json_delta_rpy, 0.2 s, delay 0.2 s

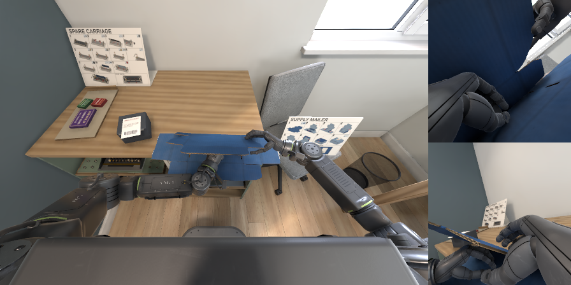R 436 -141 886, -15 92 -37, 86 30 41, 48, tips 12 9 105, 17 69 105, 4 70 105, -11 69 102, -23 72 92. L 467 -47 817, 70 -33 -64, -58 27 -77, 2, tips 13 -33 103, 18 -48 106, 4 -48 105, -10 -49 102, -23 -51 92. Base. Head 0 54. Camera 123 -2 1340, 58 0 -81, 0 -100 0

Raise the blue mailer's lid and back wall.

{"right": {"position": {"x": 22.8, "y": 0.7, "z": 12.8}, "rotation": {"roll": -0.4, "pitch": 7.3, "yaw": -2.8}, "grip": 0.59, "ring": {"ring_x": 0.1, "ring_y": 1.0, "ring_z": 0.0}}, "left": {"grip": 0.43}}
